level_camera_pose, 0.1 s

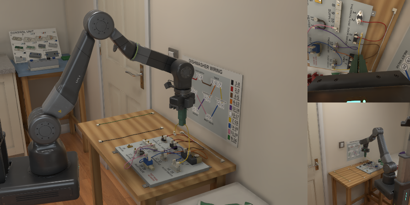R 111 578 1366, 1 100 0, 70 -1 71, 2. Base. Camera 723, 0 34 94, 100 1 0
R528645591501600500570499571002 B500500500

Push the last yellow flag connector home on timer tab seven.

R525644586500600500547500588004
